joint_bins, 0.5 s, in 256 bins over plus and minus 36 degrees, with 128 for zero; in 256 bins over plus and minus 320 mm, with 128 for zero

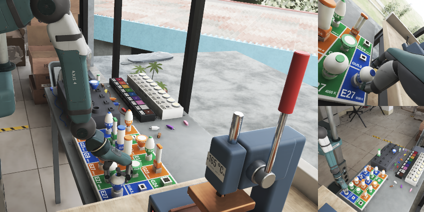R joints -73 62 111 -30 0, 193 492 98, 0 0 -100, 29 96 0, 27, tips 17 16 125, 14 74 125, 6 44 70. Torso joints 937. Base. Camera 1010 196 787, -81 41 -42, 41 91 10

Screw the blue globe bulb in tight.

128 128 128 128 128 68 119 130 128 137 126 128 128 128 128 128 128 128 128
